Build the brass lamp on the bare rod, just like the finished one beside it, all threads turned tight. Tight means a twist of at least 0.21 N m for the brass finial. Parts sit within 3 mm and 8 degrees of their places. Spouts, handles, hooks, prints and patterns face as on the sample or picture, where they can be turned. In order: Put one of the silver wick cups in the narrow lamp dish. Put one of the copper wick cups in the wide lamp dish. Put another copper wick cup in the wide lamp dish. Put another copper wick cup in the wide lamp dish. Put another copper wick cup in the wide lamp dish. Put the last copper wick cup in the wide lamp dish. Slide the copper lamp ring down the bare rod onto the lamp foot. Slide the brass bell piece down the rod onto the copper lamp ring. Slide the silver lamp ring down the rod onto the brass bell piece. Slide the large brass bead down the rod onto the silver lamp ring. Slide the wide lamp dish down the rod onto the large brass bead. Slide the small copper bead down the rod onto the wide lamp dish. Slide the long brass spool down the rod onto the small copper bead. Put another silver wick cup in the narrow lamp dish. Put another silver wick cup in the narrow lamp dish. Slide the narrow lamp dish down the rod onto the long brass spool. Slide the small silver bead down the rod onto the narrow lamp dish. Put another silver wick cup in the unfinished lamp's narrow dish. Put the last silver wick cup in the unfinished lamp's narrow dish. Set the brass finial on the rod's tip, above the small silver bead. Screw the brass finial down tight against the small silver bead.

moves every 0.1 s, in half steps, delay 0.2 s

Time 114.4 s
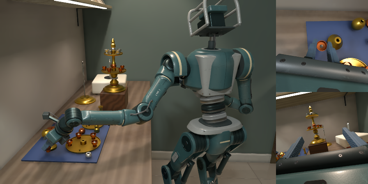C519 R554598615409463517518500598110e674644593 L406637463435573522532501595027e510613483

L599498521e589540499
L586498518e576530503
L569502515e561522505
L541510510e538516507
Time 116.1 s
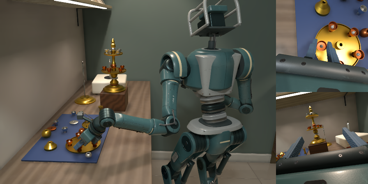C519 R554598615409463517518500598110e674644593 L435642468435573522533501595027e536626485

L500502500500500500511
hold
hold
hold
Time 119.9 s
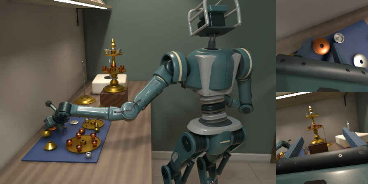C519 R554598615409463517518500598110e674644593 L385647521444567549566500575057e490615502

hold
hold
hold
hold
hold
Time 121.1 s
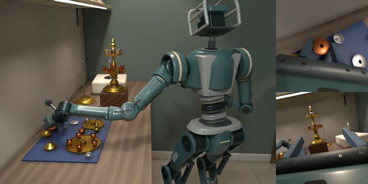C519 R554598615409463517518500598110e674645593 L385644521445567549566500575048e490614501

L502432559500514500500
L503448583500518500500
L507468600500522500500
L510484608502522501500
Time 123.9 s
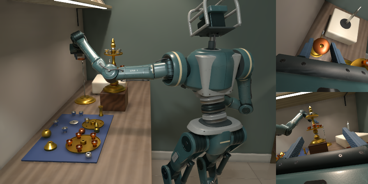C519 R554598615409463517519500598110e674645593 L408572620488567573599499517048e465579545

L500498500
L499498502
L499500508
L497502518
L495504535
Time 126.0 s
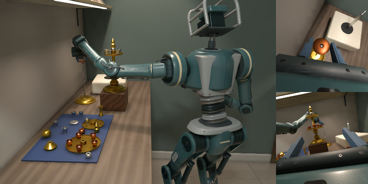C519 R554598615409463517518500598110e674645593 L406579636488567573599499517048e466578557

L499502502
L499506502
L500512500
L500516500
L500514500
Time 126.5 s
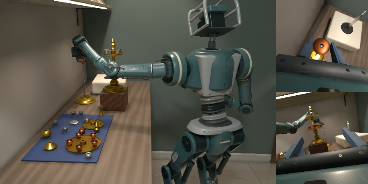C519 R554598615409463517518500598110e674645593 L406579636488567573599499517048e466578558

L500512500
hold
L500502500
hold
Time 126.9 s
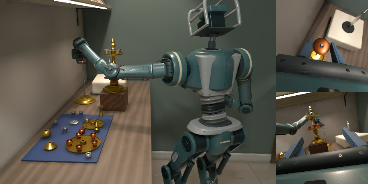C519 R554598615409463517518500598110e674645593 L406582636488567573599500517048e466580556

hold
L500510500
L500524500
L500548500
L500570500e505542483
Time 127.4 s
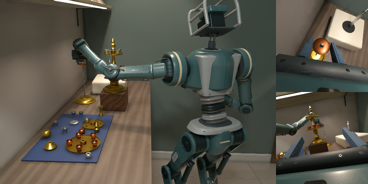C519 R554598615409463517518500598110e674645593 L406585636488567573599500517048e466582555

L500586500
L500596500
L500600500
L500598500
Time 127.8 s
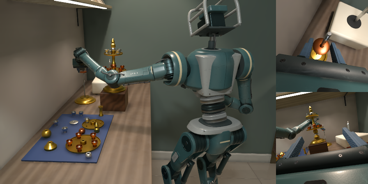C519 R554598615409463517518500598110e674644593 L406600636488567573599500517048e467589552

L500596500
L500596500
L500592500
L501584498
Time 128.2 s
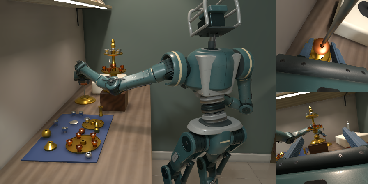C519 R554598615409463517518500598110e674644593 L406621636488567573599499517048e469597548

L501564498
L500544500
L500528500
L500520500
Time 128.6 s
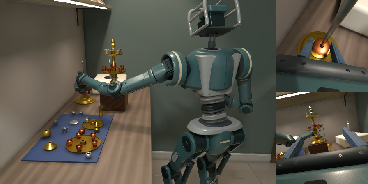C519 R554598615409463517518500598110e674644593 L406637636488567573599500517048e471603549

L500510500
hold
hold
L501502498500500500510
hold
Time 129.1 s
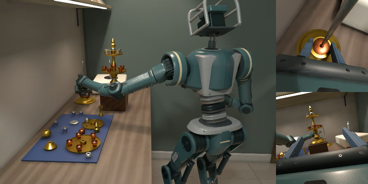C519 R554598615409463517518500598110e674644593 L406641636488567573599500517048e472605550

hold
hold
L501498498
L502490490
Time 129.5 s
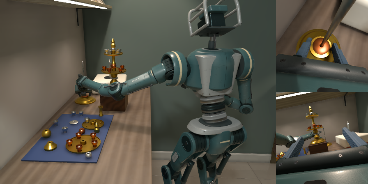C519 R554598615409463517518500598110e674644593 L406641636488567574599500517058e472605549

L503476477e499500471
L505462461e495496453
L507458447500498500508e494490435
L506464431501496498500e496484419
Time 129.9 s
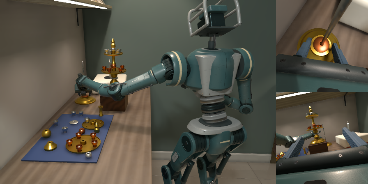C519 R554598615409463517518500598110e674644593 L407639633488567573599500517058e472605546

L505476424501494498500e502484416
L500490426500492500500e507488423
L497500428500490500500e512496434
L497504428500490500500
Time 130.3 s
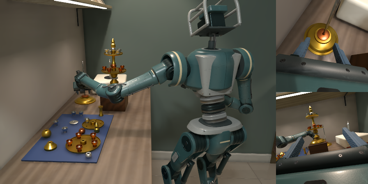C519 R554598615409463517518500598110e674644593 L408631619486567573598499520066e471602530

L497504423500488500500
L495506412498486499500
L492504402498484499500
L492504393500484500500
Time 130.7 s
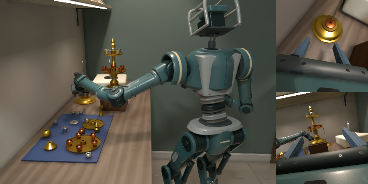C519 R554598615409463517518500598110e674644593 L407631604479566572596500528066e475602516

L493504389500482500500
L493506389500482500500
L492506391498482499500
L492506391498482499500
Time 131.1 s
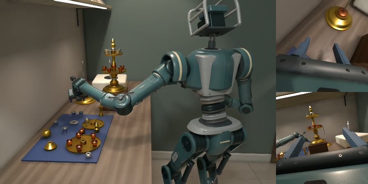C519 R554598615409463517518500598110e674644593 L406631581471567569592500539066e484608504

L493504389500482500500e540520471
L493504389500484500500
L495506390500484500500
L495504390501482498500
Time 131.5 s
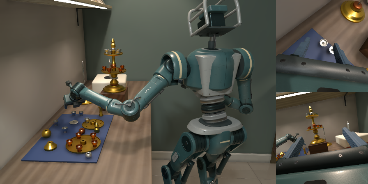C519 R554598615409463517518500598110e674644593 L404632557462567564586500551066e493612496

L493504389501482498500
L492504391500482500500
L492506391500482500500
L493504389498482499500
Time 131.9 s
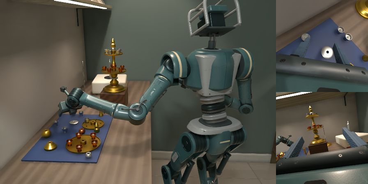C519 R554598615409463517518500598110e674644593 L403633530453567558578499563066e502613489

L493504389498482499500
L495502390499482502500
L495502390499482502500e505490489
L493504389500482500500e497486492
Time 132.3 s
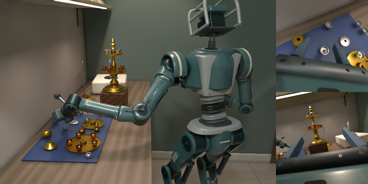C519 R554598615409463517518500598110e674644593 L401633509447567552570500572066e504611486

L494506398500484500500e492480493
L495510412500486500500e490480494
L496514436498490499500e490486498
L498520467498494499500
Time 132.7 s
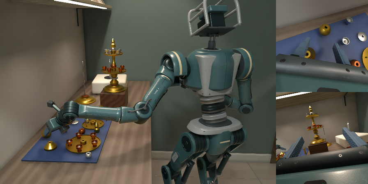C519 R554598615409463517518500598110e674644593 L400634486441567545560500580066e504608483

L498516488
L499510497
hold
hold
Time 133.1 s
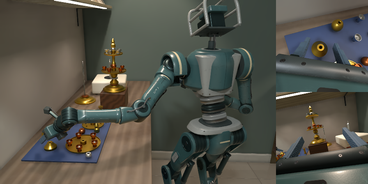C519 R554598615409463517518500598110e674645593 L400637477439567542556500583066e502607483

hold
L502510501
L501522503
L499532502
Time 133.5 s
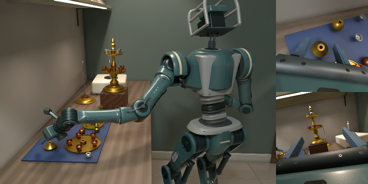C519 R554598615409463517518500598110e674645593 L400638477439567542556500583066e502607484

L500534500
L500530500
L500522500
L500512500
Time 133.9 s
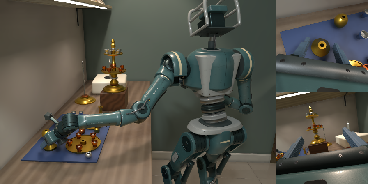C519 R554598615409463517518500598110e674645593 L400644477439567542556500583066e502608485

hold
hold
L500500500500500500477
hold
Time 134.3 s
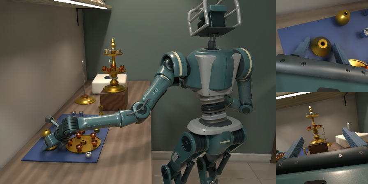C519 R554598615409463517518500598110e674645593 L400647477439567542556500583066e502609486

hold
hold
hold
hold
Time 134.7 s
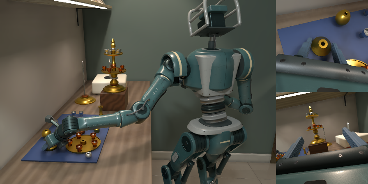C519 R554598615409463517518500598110e674645593 L400647477439567542556500583055e502609486

L500488500
L500476504
L505462524500504500500
L512456546500508500500
L511458574500512500500e519516501
L508464596502516501500e510518506
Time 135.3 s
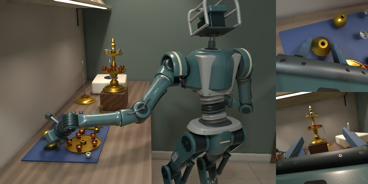C519 R554598615409463517518500598110e674645593 L400642479439567542557500582055e503609484

L501470608502518501500e499510508
L493474607500518500500e484502513
L484476608500518500500
L482484609500518500500
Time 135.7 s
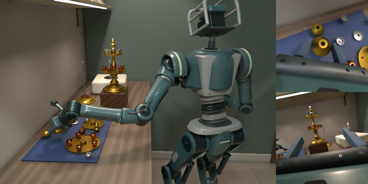C519 R554598615409463517519500598110e674645593 L402635498444567548565500576055e506612485

L480490608502516501500
L481494606502516501500
L482498607500516500500
L484504608500516500500
